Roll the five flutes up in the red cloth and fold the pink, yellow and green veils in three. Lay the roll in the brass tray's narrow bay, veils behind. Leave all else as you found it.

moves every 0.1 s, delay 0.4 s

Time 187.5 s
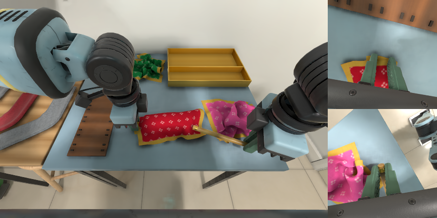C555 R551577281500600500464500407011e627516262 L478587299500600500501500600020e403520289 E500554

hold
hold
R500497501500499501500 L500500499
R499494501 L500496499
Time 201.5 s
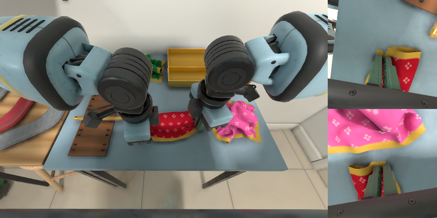C555 R525586299500600500527500404005e601521285 L485588290500600501491499600001e409520291 E500554

hold
hold
R500500499500501500500 L499500500
R500498499500502500500 L499497500500501500500
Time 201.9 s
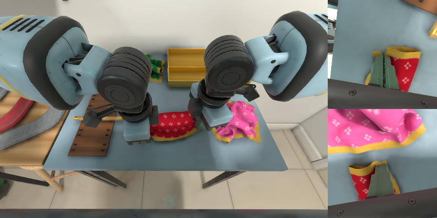C555 R525586299500600500527500404000e601521285 L485588290500600501491499600001e409520291 E500554

R500494499500502500500 L500494500
R500492499500503500500 L500492500500501500500
R500491499500503500500 L499491501500501500500
R500490499500503500500 L499490501500502500500
R500489500500504500500 L499488501
R500488501500505499500 L499487502500502500500
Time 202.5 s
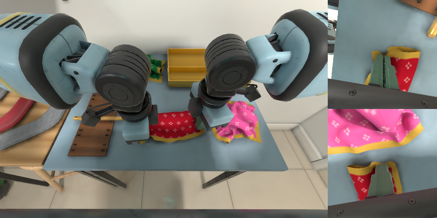C555 R525585299500600500525500403000e601520285 L485586290500600501492499600001e409519291 E500554

R500487503500505499500 L498486505
R500487505500505500500 L497484507499502500500
R500488507500505500500 L496485509
R499489507500505500500 L497486510500501500500
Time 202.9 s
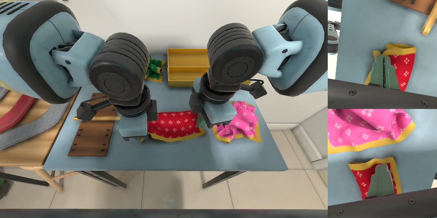C555 R525581298500600500520500402000e602518284 L485582290500600501494499600001e408517290 E500554

R499490509500505500500 L497488512500502500500
R499491511500505500500 L497490515500502500500e498495498
R499493513500506500500 L497492516500502500500e498495498
R499494513500505500500e495495501 L498493517
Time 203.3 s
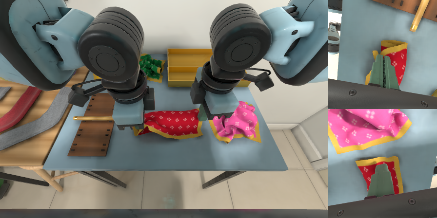C555 R525575300500600500512500401000e601515284 L483575293500600500496500600001e407515289 E500554

R500496512500504500500 L498495516501501500500
R499496510500503500500 L498496513501501500500
R499499505500502500500 L499498507500501500500
hold
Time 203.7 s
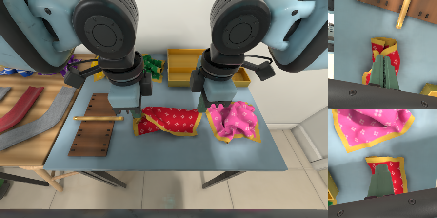C555 R525571305500600500504500400000e600514284 L482571299500600500499500600001e406513288 E500554

R500500500
hold
hold
hold
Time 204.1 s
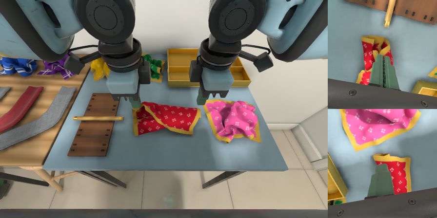C555 R524569309500600500499500400000e599512284 L482569304500600500501500600001e406512288 E500554

hold
R500500498500503500500
R499501496500507500500
R497501494500510500500
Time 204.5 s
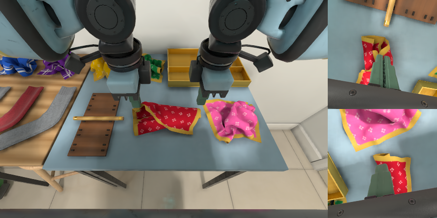C555 R524569309500600500499500400000e599512284 L482569304500600500501500600001e406512288 E500554

R496501493500511500518
R497501493500513500500
R497502493500514500500
R496502492500515500500e497496500
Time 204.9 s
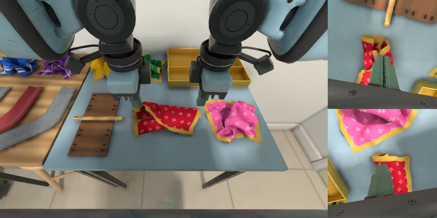C555 R524570307500600500490500401000e599512284 L482569304500600500501500600001e406512288 E500554

R496502491500516500511e496495500
R496502491499517500500e496495500
R496503492500517500500
R496503493500517500500
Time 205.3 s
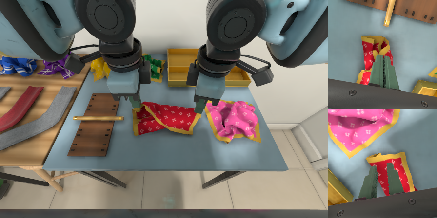C555 R522570305500600500473500404018e598512284 L482569304500600500501500600001e406512288 E500554

R496503493500517500500
R496503493500516500500
R496503495500516500513
R496503496499516500500
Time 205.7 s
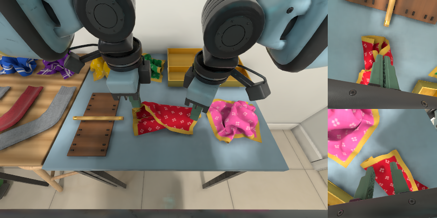C555 R521571301500600500449501414029e597509284 L482569304500600500501500600001e406512288 E500554

R497504496499516500500
R497504496500516500500e498496500
R496504496500517500500e496494500
R496505496500518500500
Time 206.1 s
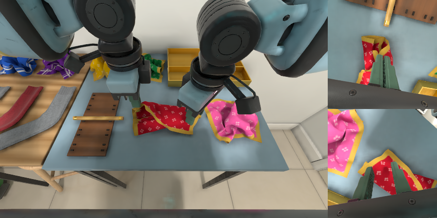C555 R519572298500600500429501429040e595509285 L482569304500600500501500600001e406512288 E500554

R496506497500519500500
R496505497500519500500
R497505497500518500500
R497506497500517500500
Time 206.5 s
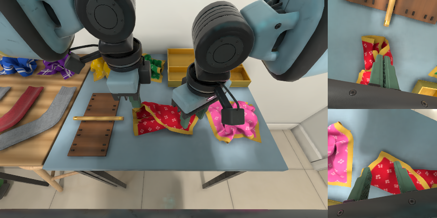C555 R517575296500600500412500452042e593508285 L482569304500600500501500600001e406512288 E500554

R497507497500516500500
R497507497499515500500e496498501
R497506498499513500500
R498505499500510500500
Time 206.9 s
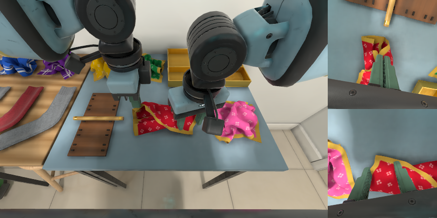C555 R516577295500600500403500475042e592508286 L482569304500600500501500600001e406512288 E500554

R499506499500507500500
R499506499500504500500
R500506500
R500506500
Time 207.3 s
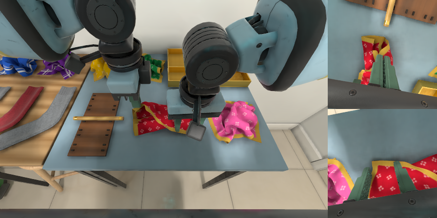C555 R515580294500600500400500496042e590507286 L482569304500600500501500600001e406512288 E500554

R500507500
R500507500
R500506500
R500504500
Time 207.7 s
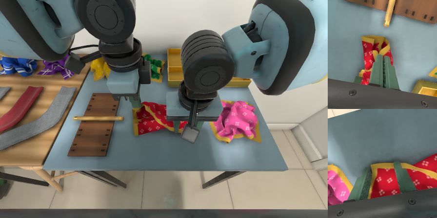C555 R514582294500600500400500501042e590508287 L482569304500600500501500600001e406512288 E500554

R500503500
hold
hold
hold
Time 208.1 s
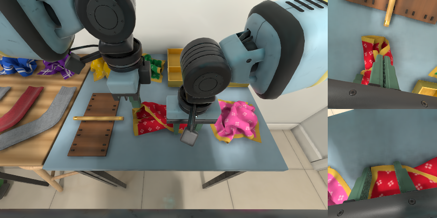C555 R514585294500600500400500501042e589510288 L482569304500600500501500600001e406512288 E500554

R500501500
R500502500
R500503500
R500504500
hold
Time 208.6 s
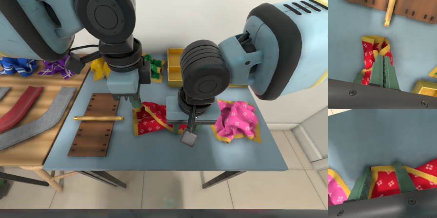C555 R514586294500600500400500501042e589510288 L482569304500600500501500600001e406512288 E500554

hold
hold
R500504499
hold
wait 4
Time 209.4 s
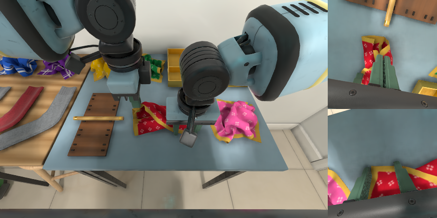C555 R514586294500600500400500501042e589511288 L482569304500600500501500600001e406513289 E500554

hold
R500504500500500500493
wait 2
R501503499
R501503499499500500492
hold
R500503500499500500493
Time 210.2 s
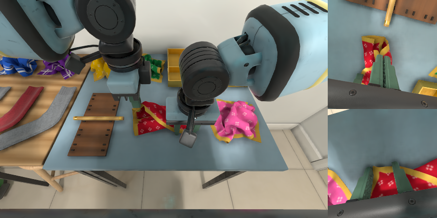C555 R514586295501600501400500501036e589511288 L482569304500600500501500600001e406513289 E500554

R500504500 L499500501
R501504500500500500493
hold
R501503499
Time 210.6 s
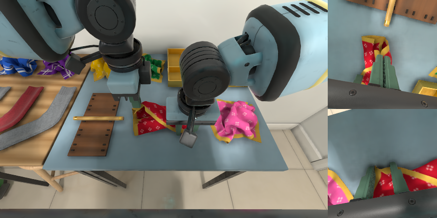C555 R514586294500600500400500501023e589511288 L482569304500600500501500600001e406513289 E500554

hold
hold
R502503500499500499492
R502503500499500499492
R501502500500500499495
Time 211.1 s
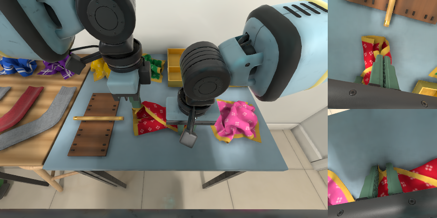C555 R514586294499600501400499501016e589511288 L482569304500600500501500600001e406513289 E500554

hold
hold
hold
hold
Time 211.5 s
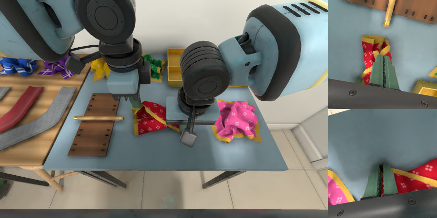C555 R514586294500600500400500501002e589511288 L482569305500600500501500600001e406513289 E500554

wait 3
R502498500 L501501499
R502494501
R503490503 L501502499
R503487504 L501502499
R503486505 L501502499
R504486506 L501501500
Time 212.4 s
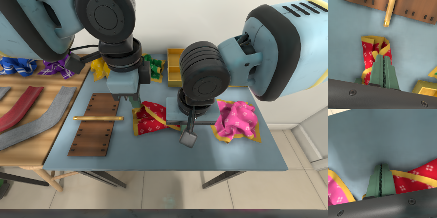C555 R514586294500600500400500501002e589511288 L482569304500600500501500600001e406513288 E500554

R504486506 L501501500
R503486508
R503486510 L500499500
R503485513 L500498501
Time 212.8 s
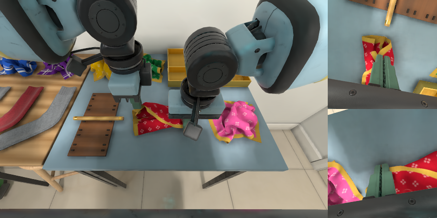C555 R516581296500600500400500501002e591508287 L482570304500600500501500600001e406513289 E500554

R504485516 L500497502
R504486518e501493497 L500497502
R503488519 L499498503
R502491519 L499499504
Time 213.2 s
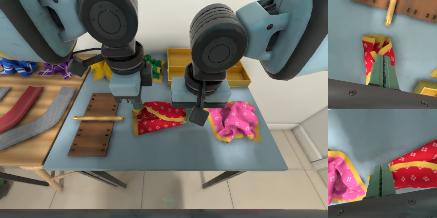C555 R517574299500600500400500501002e593507285 L482570304500600500501500600001e407513289 E500554

R502496520 L499499506
R502500520 L500501509
R502502520 L500503514
R501503521 L499504519
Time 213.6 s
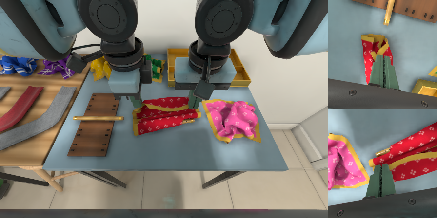C555 R519568307500600500400500501002e593504284 L482569305500600500501500600001e407513289 E500554

R500504521 L499505522
R500505520 L500507522e506503503
R500508519 L500509519e507503503
R500511517 L500510516e505506503
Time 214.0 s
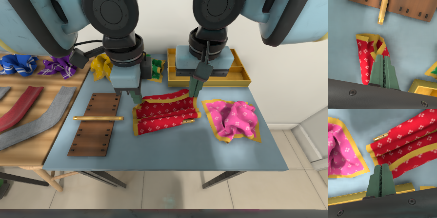C555 R520567315500600500400500501002e592506285 L482569309500600500501500600001e407513289 E500554

R500514515 L500513515e505506503
R500516514 L500515514e504509503
R500517512 L501515512e504509503
R500516510 L501514510
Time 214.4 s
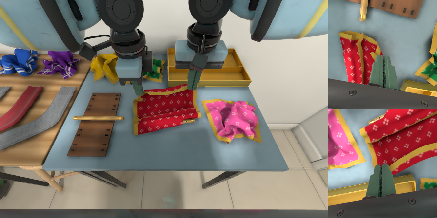C555 R520570325500600500400500501002e588510288 L482573319500600500501500600001e410516291 E500554

R500515508 L500513507
R500512507e498504501 L500511506
R500512505e496503502 L500510505
R500511504 L500510504
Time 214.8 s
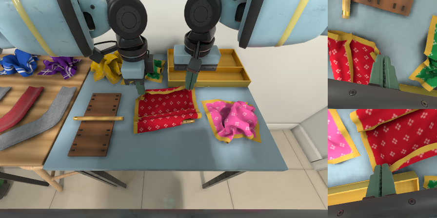C555 R520576330500600500400500501002e586513290 L482578324500600500501500600001e412519292 E500554

R500509503 L500509503
R500505502 L500504503
R500503501 L500502501
hold
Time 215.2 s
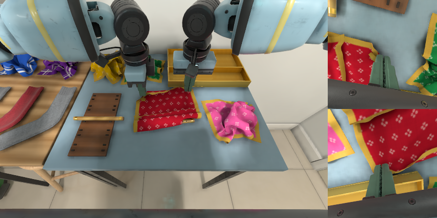C555 R520582333500600500400500501002e585516291 L482583327500600500501500600001e413522293 E500554

hold
hold
R500500500499500500500 L500500501498500500500
R500500501497500500500 L500500503496500500500
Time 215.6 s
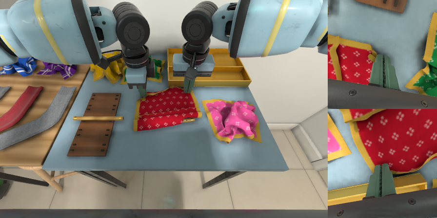C555 R520585334500600500400500501002e584517291 L482585328500600500501500600001e413523293 E500554

R500500503496500501500 L500500504495500500500
R500500503496500501500 L499500505494500500500
R500500503496500500500 L499500505493500500500
R500499503496499500500 L500500506493500500500
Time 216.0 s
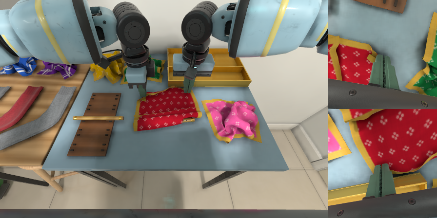C555 R520585334500600499400500501002e584517291 L482586328500600498501502600001e414523293 E500554

R500499504496500500500 L500500506494500500500
R500499503496500500500 L500499505494500500500
R499500503497500500500 L500499504495500499500
R500500503497500500500 L500500503496500500500
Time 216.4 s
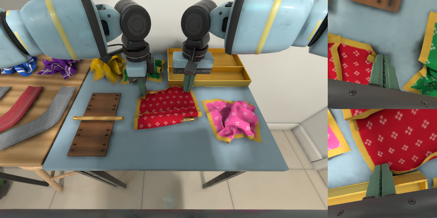C555 R520584335500600493400500501002e582519292 L482585330500599489501511599001e417525294 E500554

L500501502498500500500
L500500501499500500500
L499500500
hold
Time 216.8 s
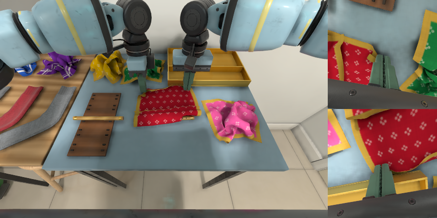C555 R520584336499599487400500501002e579520293 L482585332500598481501519598001e421526295 E500554

R500500500500500500528 L500500500500500500519
hold
hold
hold
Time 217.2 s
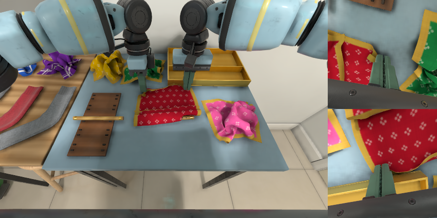C555 R520584336499599486400499501002e579521293 L482585332500598479501521598001e422527295 E500554

hold
hold
R501499500 L499500502
R502498501 L499499505
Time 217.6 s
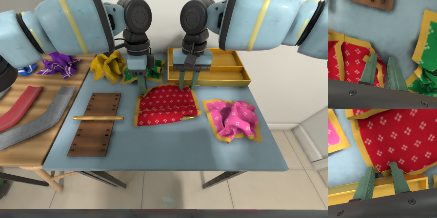C555 R520584336499599486400499501030e578521293 L482585332500598479501521598020e422527295 E500554

R503497501 L500498505
R503496500 L500498504
R502494499500498500500 L500496503499500500500
R502492499500495500500 L500494502498500500500e505494500
R502489499500491501500 L500491501497500500500
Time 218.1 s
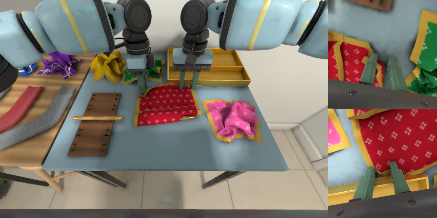C555 R520584336499599486400499501030e579520293 L482585333500598479501521598020e422527295 E500554

R502487498499488502500 L500488501495500500500
R502486498499486502500 L500487501494500500500
R502486498499485502500 L500486501494500501500
R502487498499486502500e500493499 L500488500494501500500
